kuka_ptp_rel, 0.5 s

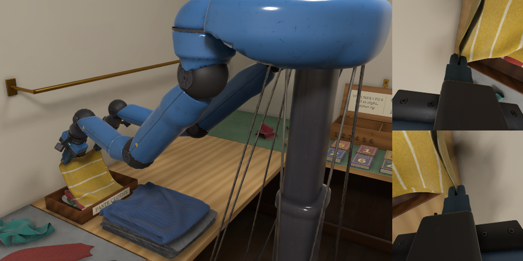R joints -14 37 64 -8 -68 -75, 757 -80 187, 56 0 -83, 83 0 56, 3. L joints -13 37 64 -8 -68 -76, 758 83 187, 56 -1 -83, -83 0 -56, 3. Torso joints 751. Base. Camera -340 915 769, 50 -80 -33, -85 -53 2

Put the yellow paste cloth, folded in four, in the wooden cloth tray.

R: PTP_REL {A1 0.09, A2 0.42, A3 -4.17, A4 0.60, A5 2.07, A6 0.41}
R: GRIP(0.0)
L: PTP_REL {A1 -0.12, A2 0.25, A3 -4.30, A4 -0.43, A5 2.80, A6 0.98}
L: GRIP(0.0)
